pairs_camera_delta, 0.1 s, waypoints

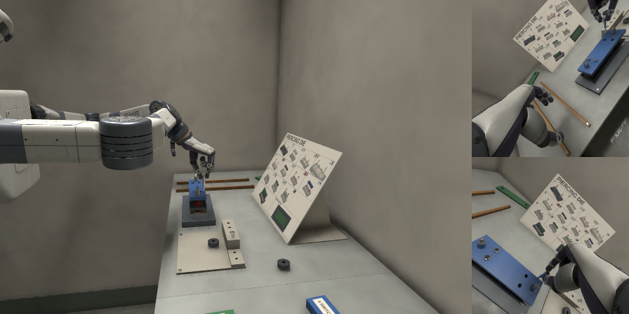R -106 59 969, 4 97 23, 95 -11 28, 0, tips 15 36 124, 16 57 126, 7 44 64, -10 42 58, -21 42 53. L -232 -13 1279, 0 98 21, -98 -4 18, 65, tips 15 -7 124, 23 -86 126, 7 -86 125, -10 -40 66, -21 -39 59. Base. Camera 1209, 0 -98 -22

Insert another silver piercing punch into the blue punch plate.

R: position x=-13 y=+1 z=+23 rotation rx=+0.0 ry=+1.8 rz=+0.4 thumb thumb_x=+1 thumb_y=+9 thumb_z=-3 index index_x=+1 index_y=-9 index_z=-3 middle middle_x=+0 middle_y=+0 middle_z=+0 ring ring_x=+0 ring_y=-1 ring_z=+0 little little_x=+1 little_y=-1 little_z=+1 | L: position x=+0 y=+1 z=-1 rotation rx=+0.1 ry=-0.5 rz=+0.0 grip=+1 thumb thumb_x=+0 thumb_y=+1 thumb_z=+0 index index_x=+0 index_y=+0 index_z=+0 middle middle_x=+0 middle_y=+0 middle_z=+0 ring ring_x=+0 ring_y=+0 ring_z=+0 little little_x=+1 little_y=+0 little_z=-1 | base forward=+0 left=+0 turn_left=+0.0
